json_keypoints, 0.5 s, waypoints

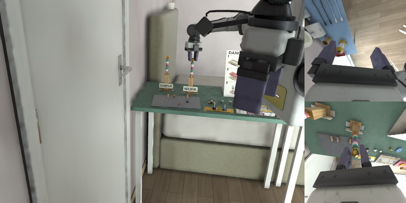R 155 -828 227, 0 0 -100, -99 -16 0, 26. L 342 432 451, 6 0 -100, -63 -77 -4, 94. Camera 544 833 598, -8 -93 -36, -100 8 2
{"right": {"points": [155.6, -828.6, 347.0, 177.8, -824.8, 227.0, 132.7, -832.2, 227.1]}, "left": {"points": [335.2, 431.3, 570.9, 306.0, 387.5, 448.9, 377.9, 475.8, 453.3]}}

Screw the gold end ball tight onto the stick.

{"right": {"points": [155.2, -829.5, 346.8, 164.6, -831.9, 226.8, 145.4, -826.2, 226.9]}, "left": {"points": [334.6, 431.7, 570.9, 305.5, 387.9, 448.9, 377.3, 476.3, 453.3]}}
